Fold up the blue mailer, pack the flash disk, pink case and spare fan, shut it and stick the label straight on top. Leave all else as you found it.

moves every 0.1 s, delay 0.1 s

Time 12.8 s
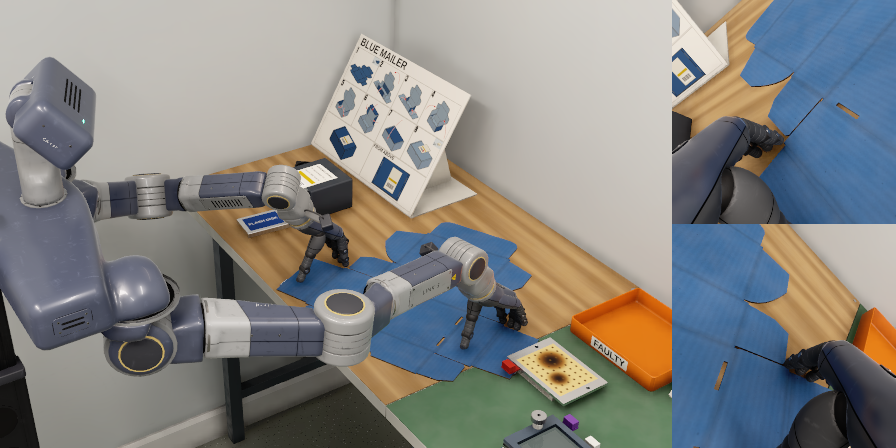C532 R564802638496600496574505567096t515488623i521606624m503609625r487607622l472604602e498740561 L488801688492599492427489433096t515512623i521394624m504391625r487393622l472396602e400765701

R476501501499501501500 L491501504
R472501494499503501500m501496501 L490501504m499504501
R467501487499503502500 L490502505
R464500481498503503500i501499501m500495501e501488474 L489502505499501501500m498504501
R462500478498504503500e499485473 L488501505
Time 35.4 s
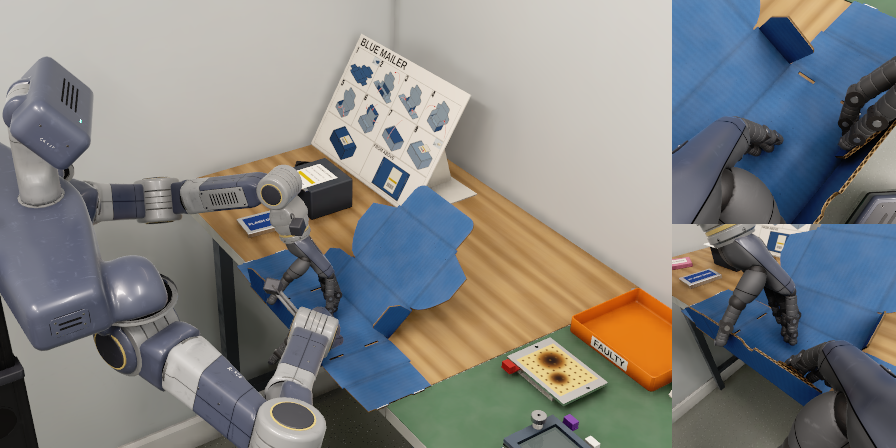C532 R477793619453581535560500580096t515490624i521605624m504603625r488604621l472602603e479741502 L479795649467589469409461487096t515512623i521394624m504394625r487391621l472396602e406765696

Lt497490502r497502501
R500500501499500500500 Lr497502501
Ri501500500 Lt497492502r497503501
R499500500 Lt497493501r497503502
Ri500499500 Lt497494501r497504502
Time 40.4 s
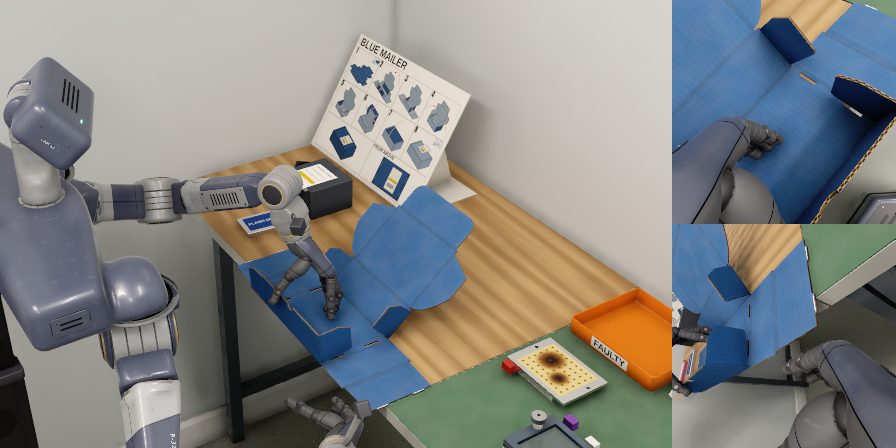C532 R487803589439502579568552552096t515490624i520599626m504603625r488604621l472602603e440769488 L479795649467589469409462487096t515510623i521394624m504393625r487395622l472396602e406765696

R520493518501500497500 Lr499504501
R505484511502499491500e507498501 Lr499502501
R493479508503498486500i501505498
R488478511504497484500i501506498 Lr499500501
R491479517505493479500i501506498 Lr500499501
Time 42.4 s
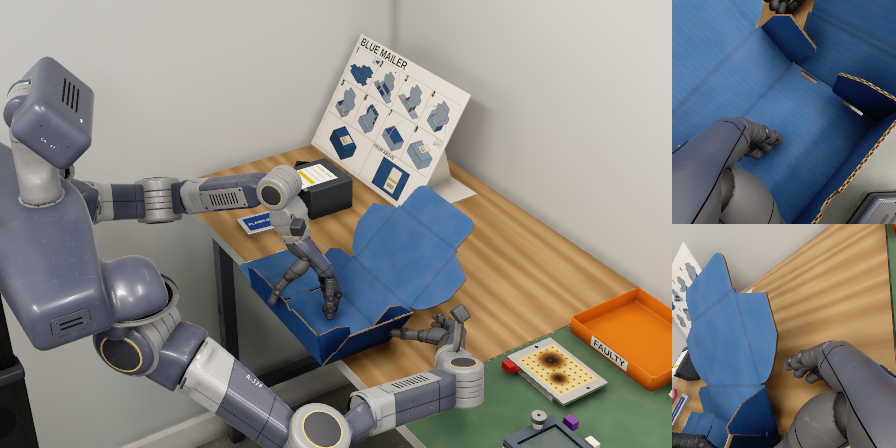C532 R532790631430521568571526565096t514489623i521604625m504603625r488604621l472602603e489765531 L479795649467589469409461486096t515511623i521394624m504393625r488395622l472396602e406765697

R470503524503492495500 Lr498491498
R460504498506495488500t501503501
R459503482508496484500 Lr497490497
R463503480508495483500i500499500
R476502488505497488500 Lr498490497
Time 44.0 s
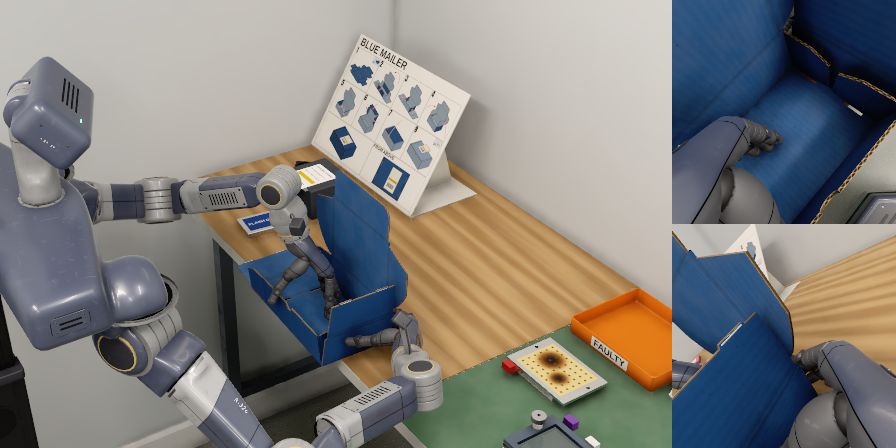C532 R511793630429531563566500575096t515490623i521604625m504603625r488604621l472602603e478777522 L479795649467589469409461486096t515510623i521394624m504394626r487391621l472396602e406765697

Rt501500500i499497501
Lm499500499
Lr499494498
Ri500497501
hold
R500497502501500502500t501509501i500499500m500493500r500493500l500496502 Lm501500500r498495498
R501485505504500506500t500516502i500501500m500487501r500487500l500491504e505498504
R503474508506500508500t501515501m500487501r500487500e507496506 Lr498495499
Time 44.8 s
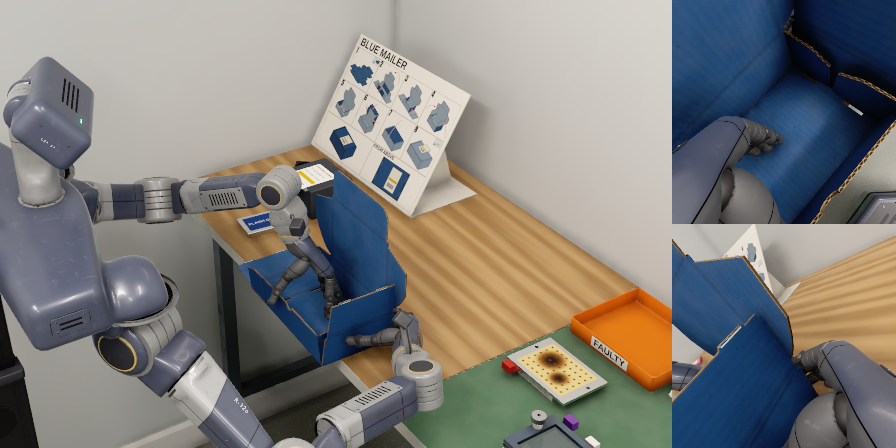C532 R512790631427527563566500575089t513495624i520602625m504597625r488597621l472598606e478777523 L479795649467589469409461486096t515510623i521394624m504394625r488391620l472396602e406765697

R506472507504500505500t502513500m500501500r500488500l500494503e508492505 Lr498496499
R507476505t502511500r500487500l500490502e509490503 Lr498496500
R506487506t501504500i501500500m500499500r500498501l500493502e508492505
R504495509t501514500i500492502m500491500r500506500l500503499 Lr498497500
R501499510t502526497i500486503m500488500
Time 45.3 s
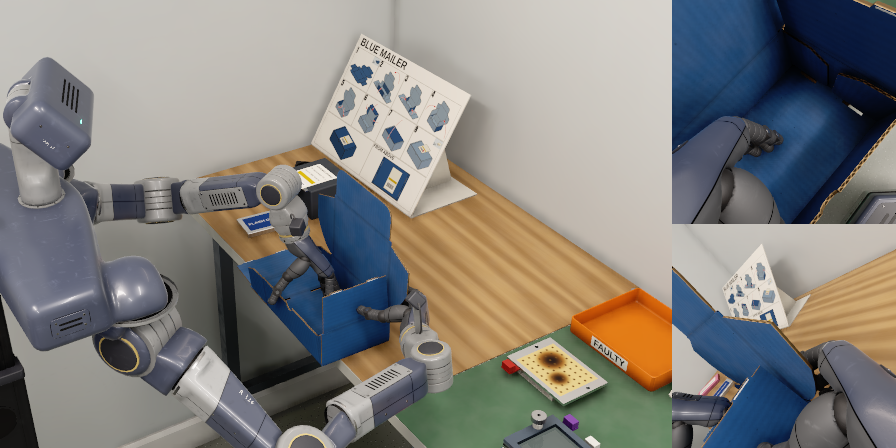C532 R514780634426521564565500576075t514508624i521601626m504595625r487585622l472587609e482773525 L479795649467589470409461486096t515510623i521394624m504394625r487391621l472396602e406765697

R497501510499500499500t503534493i499483502m500489499r500504499l500504499
R494503511m500492499r500497500 Lr499497500
R493506512499500499500t502522492i500488497m500489498r500495500l500493501 Lr499498500
R492508511t500513496i500490497m500490499r500495500l500491501
R493508509t499509498i500490496m500491499r500495500l500492501
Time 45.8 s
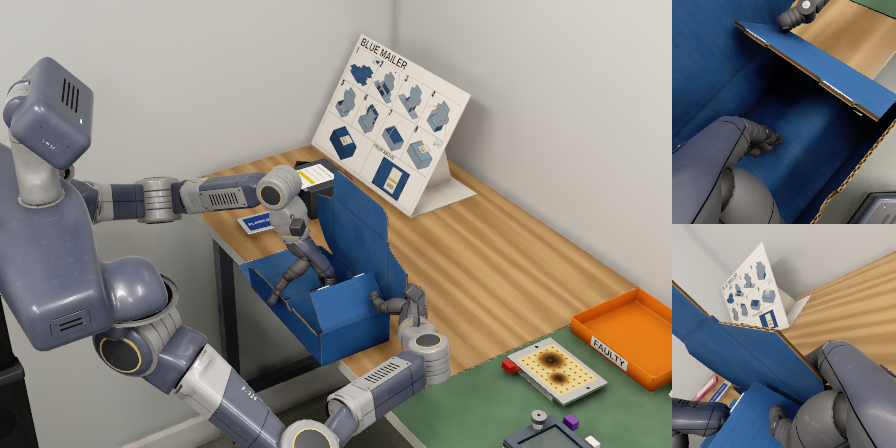C532 R513781639427523564566500575016t519545617i521577627m504576624r487587621l473586609e483773528 L479795649467589470409462486096t515510623i521394624m504394625r487392622l472396602e406765697

R494509507499500499500t499510499i500487496m500485499r500496500l500490500
R496508506t498500502i500495498m500490500l500487500
R496508504t497494504i500500499m500494500r500498500 Lr499498499
R495508503t497489505i500504501m500497501l500494500
Rt496487505i500505500m500498500 Lr499499500
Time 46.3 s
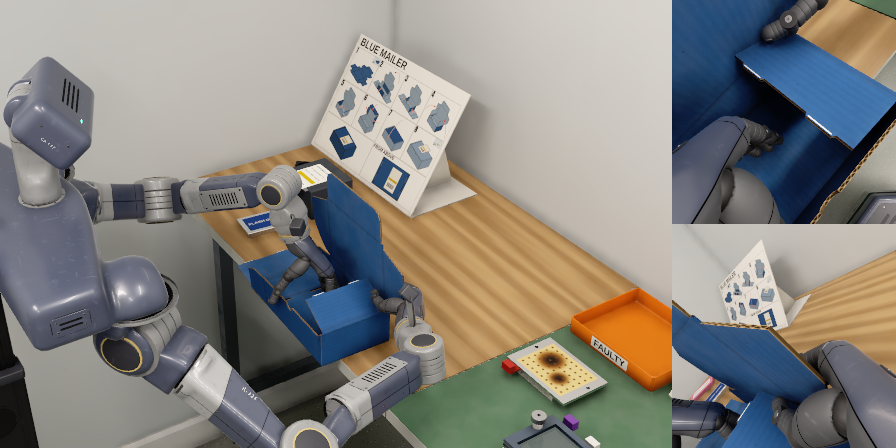C532 R513783641427523565566499575008t519547619i521571625m504568625r487582621l473571609e482775529 L479795649467589470409461486096t515510623i521394624m504394625r488392621l472396602e406765697

Rt497488504i500505500m500498500
Rt497490503i500504500
Rt497492502m500499500
Rt497493502i500502500
hold
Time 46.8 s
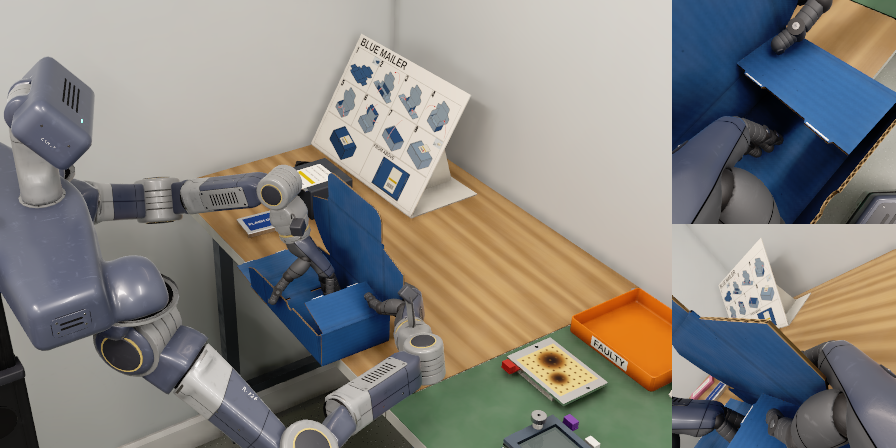C532 R513783641427523565566500575021t518537622i521577625m504569625r487582621l473570609e482775529 L479795649467589469409461486096t515510623i521394624m504394625r488392621l472396602e406765697

Rt497495501
R496503501499499500500t497495501
Lr499500501
Ri500501500
hold
hold
Rt497496501
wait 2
Lr498500500
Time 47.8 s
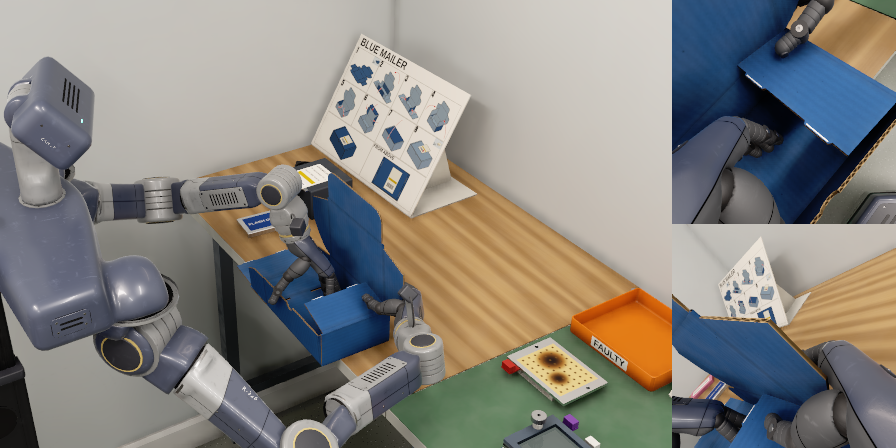C532 R512783641427524564566500575026t518534623i521579625m504570625r487582621l473570609e483774529 L479795649467589469409461486096t515510623i521394624m504394625r487393621l472396602e406765697

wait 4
Lr499501501
hold
L496509500498503504500
L495509502498507504500
L494509503498510504500
L494509504497512504500
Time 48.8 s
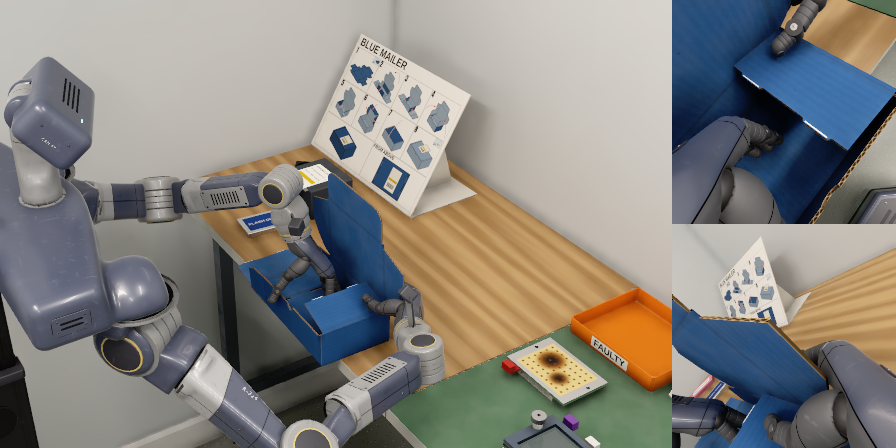C532 R512783641427524564566500575026t518534623i521579625m504570625r487582621l473570609e483774529 L479795650464589473408461493096t516510623i521394624m504394625r487393621l472396602e406765697

L494509504497513504500
L494509504498513504500
L494509503498510504500
hold
Lr500499501
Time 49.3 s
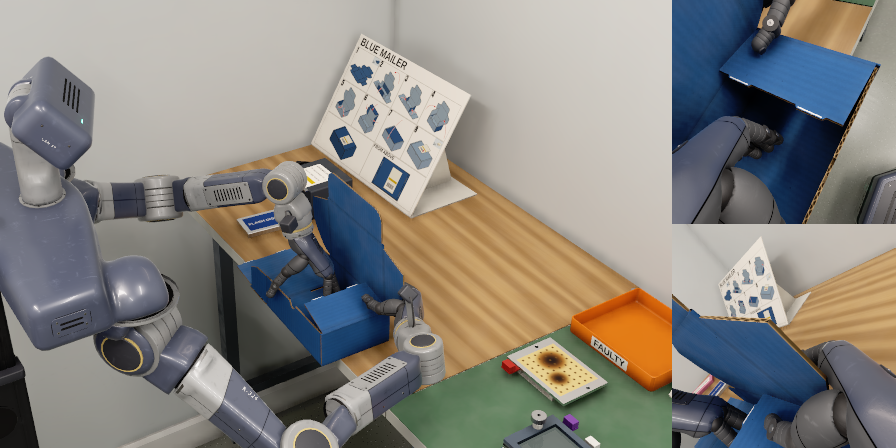C532 R512783641427524564566500575026t518533623i521579625m504570625r487582621l473570609e483774529 L478795652461590479408462509096t516509623i521394624m504394625r487394622l472396602e406764697

R497503501 L496509500498502505500
hold
Lr500498500
hold
Lr501497499
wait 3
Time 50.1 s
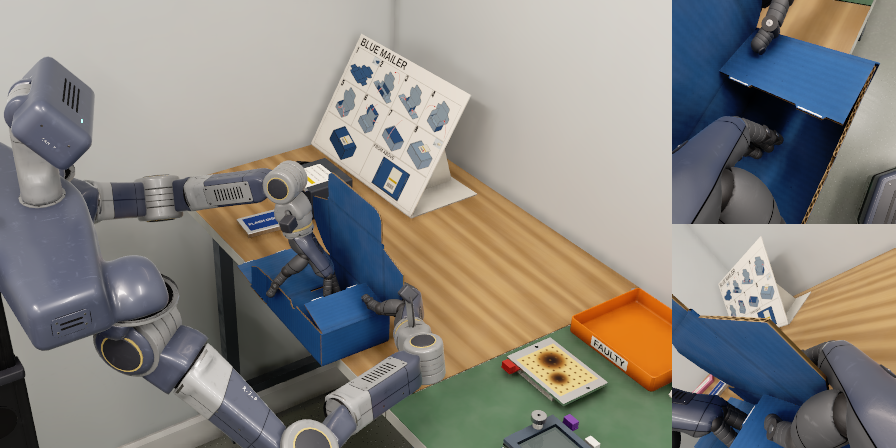C532 R512783641427524564566500575026t518533623i521579625m504570625r487582621l473570609e483774529 L478795652461590480408462509096t516509623i521394624m504394625r487394622l472396602e406764697

L492489500t498493502i500505501m500506500r500504500l500503502
L491469500498503504500t499494501e506483504
L499457496500511499500t500496501i500507501m500506500l500503502e514474502
L505458488503520495500t500494501i500504501m500502501r500506500l500504502e520473496
L510466482504524493500t500482502i500510502m500505501r500505500e522476491
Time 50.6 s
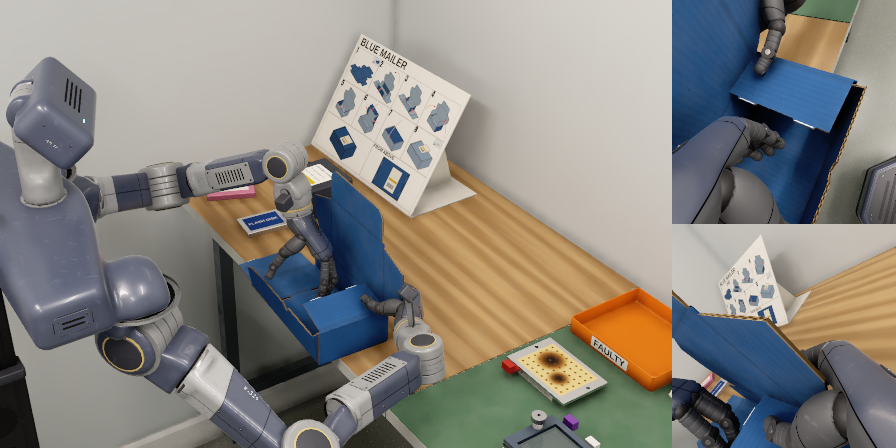C532 R512784641427524564566500575027t518532624i521579625m504569625r487582621l473570609e482775529 L477780651459591488410463523087t515503625i521402626m504401625r487399622l472400605e412755697

L513475479504525492500t500496500i500502500m500502500
L514487475505524491500t501491501i500505501m500504500
L515496473505524491500t500511499i500496499m500500499
L516500472505524491500m500499500
L515502472504524491500
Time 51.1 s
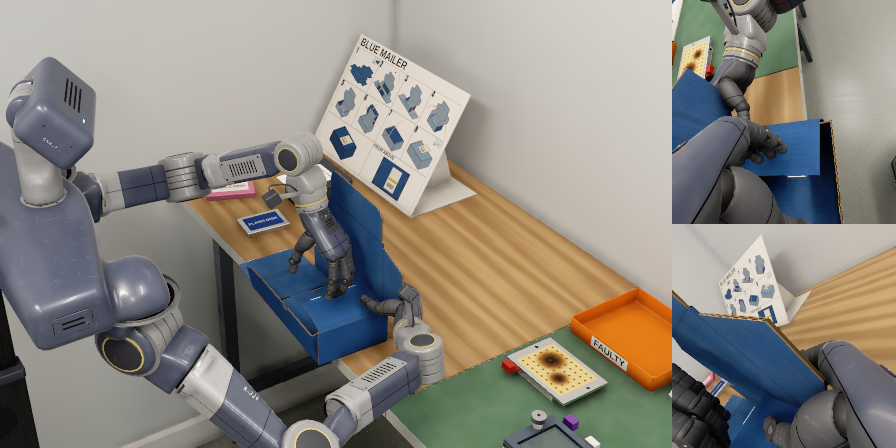C532 R512784641427524564566500575027t518532624i521579625m504569625r487582621l473570609e482775529 L486773638475596513425472560081t515500625i521404626m504404625r487403622l472402606e423748689

L514502472504524491500
L514504473505523492500t500501499e515492482
L515512473506516495500
L515519474506509499500
L509515484
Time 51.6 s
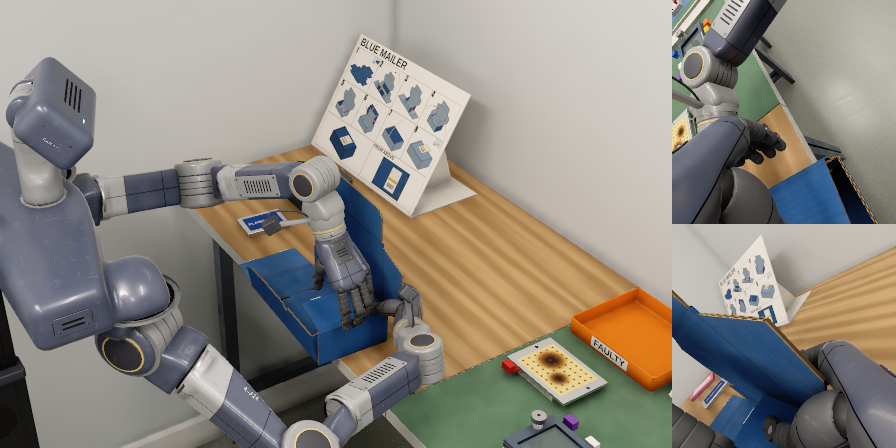C532 R512784641427524564566500575027t518532624i521579625m504569625r487582621l473570609e482775529 L495777624491596527446472580085t515503624i521403626m504403625r487403622l472402606e430745680

L502505495501501500500
hold
hold
hold
L493510498505501502500t500495500i500503500m500504500r500504500
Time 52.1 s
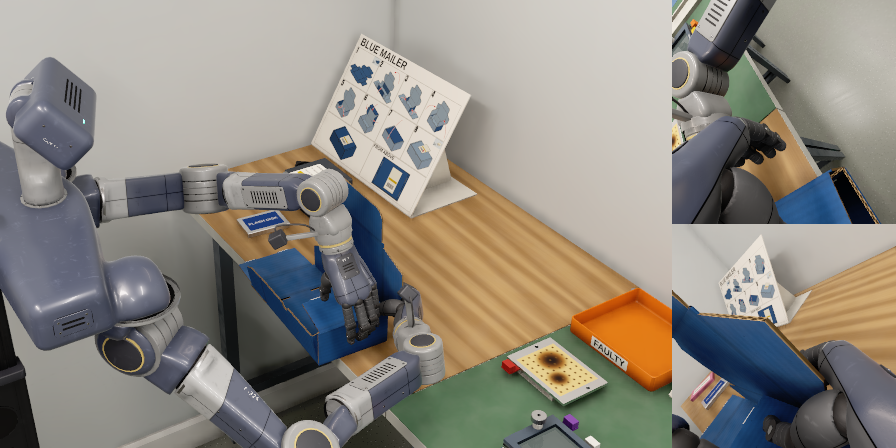C532 R512784641427524564566500575027t518532624i521579625m504569625r487582621l473570609e482775529 L497780622491595529448470580086t515503624i521403626m504403625r487403622l472402606e433746675

L489520496511503506500t500487500i500511500m500512500r500512500l501507503
L490517499514502507500t500487500i500511500m500512500r500512500
L494508505513499507500t500489500i500510500m500512500r500511500l500508503
L494504508509499505500t500495500i500503500m500505500r500505500l500510501
L493503510505499502500t500497500i500503500m500504500r500503500l500506501
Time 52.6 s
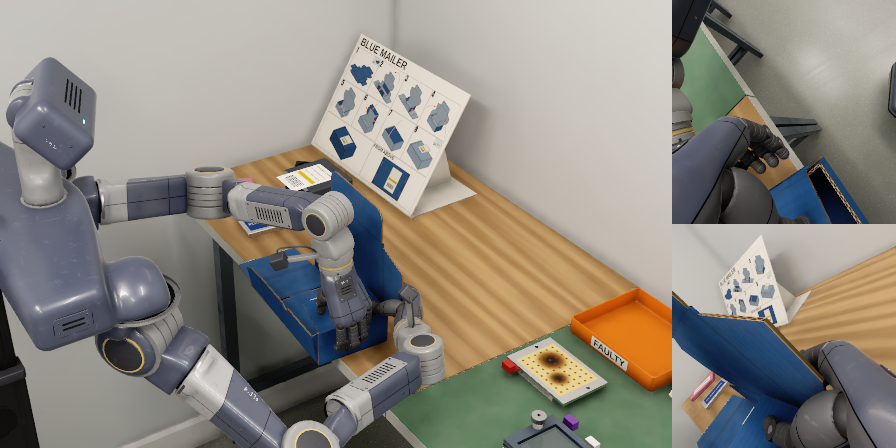C532 R512784641427523564566500575027t518532624i521579625m504569625r487582621l473570609e482775529 L493787623482586548454450573057t515489624i521416626m504417626r487417622l472411609e436744669

L494502509498500498500i500501500m500501500l500504500
L496503507491501495500t501489499i500506499m500504499r500501500
L496503506487501493500t502478497i500512499m500507499e485514525
Rt500489500i500495500m500505500r500492500l500506500 L496504505485501493500t500501500i500501500m499500500
Rt500485500i500499500m499511500r500496500l500510500 L497504504485502492500t499506500
